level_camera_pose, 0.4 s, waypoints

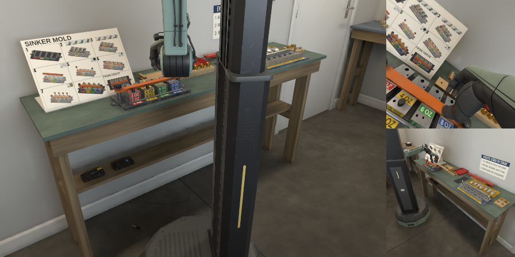R -151 444 1352, -2 100 2, -59 -3 81, 35, tips 19 29 149, 31 83 150, 8 83 150, -13 48 79. Base. Camera 1420, 0 49 87, 100 1 0
R462611588498600502441497581035t500500500i500500500m500500500r500500500 B500500500

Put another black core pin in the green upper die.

R480613623499600502440498580035t500499500m500501500
